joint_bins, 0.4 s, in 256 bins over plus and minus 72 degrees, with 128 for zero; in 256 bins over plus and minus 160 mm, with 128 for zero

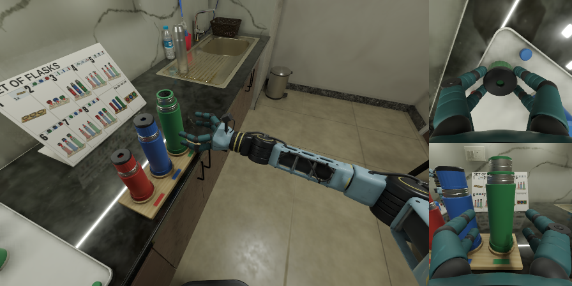R joints 56 39 -76 100 3 8 150, 537 58 996, 42 91 0, 91 -42 0, 81, tips 19 -49 131, 19 49 131, -19 48 131, -19 -49 131. L joints 89 90 -100 55 -84 81 -118, 323 712 884, 0 0 -100, 15 -99 0, 42, tips 19 29 131, 19 -30 131, -19 -30 131, -19 30 131. Torso joints 667. Base. Camera 132 0 1367, 68 -2 -74, -3 -100 0

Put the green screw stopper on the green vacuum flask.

128 128 128 128 128 128 128 185 128 128 128 128 128 128 128 128 128 128 128 128 131 129 133 130 123 134 129 51 128 116 124 128 144 122 128 144 123 128 112 123 128 128 128 128
